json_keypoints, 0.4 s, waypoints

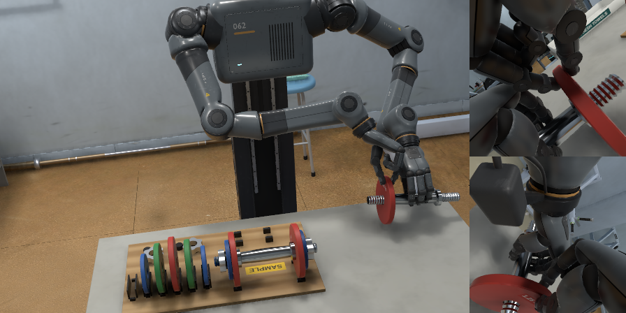R 447 260 981, 42 -11 -90, 29 96 1, 0, tips 17 34 123, 24 56 125, 6 45 63, -14 43 56. L 448 325 914, 24 -1 -97, -97 1 -24, 24, tips 17 -26 124, 25 -65 125, 6 -67 124, -14 -67 121. Base. Camera 1742 -213 1775, -89 5 -46, 11 99 -9
{"right": {"points": [397.1, 273.7, 1089.1, 444.3, 250.3, 980.8, 450.3, 269.9, 981.1], "thumb": [17.3, 33.5, 123.3], "index": [24.3, 56.0, 124.8], "middle": [5.6, 45.1, 63.2], "ring": [-13.6, 42.9, 56.0]}, "left": {"points": [420.0, 325.6, 1030.9, 427.1, 325.1, 909.2, 469.4, 324.9, 919.4], "thumb": [16.7, -26.0, 123.5], "index": [25.2, -65.4, 124.7], "middle": [5.6, -66.7, 124.3], "ring": [-14.4, -67.5, 120.8]}, "base": [0.0, 0.0, 0.000]}

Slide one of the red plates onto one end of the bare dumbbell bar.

{"right": {"points": [394.5, 274.5, 1085.8, 441.9, 251.6, 977.5, 447.7, 270.7, 977.9], "thumb": [23.7, 62.8, 110.1], "index": [22.3, 28.2, 109.6], "middle": [5.6, 45.1, 63.1], "ring": [-13.5, 43.0, 56.0]}, "left": {"points": [418.0, 323.9, 1028.5, 432.6, 323.6, 908.5, 460.5, 323.4, 915.4], "thumb": [20.7, -56.0, 112.6], "index": [24.2, -48.9, 118.7], "middle": [5.6, -56.7, 119.4], "ring": [-14.7, -65.9, 120.1]}}
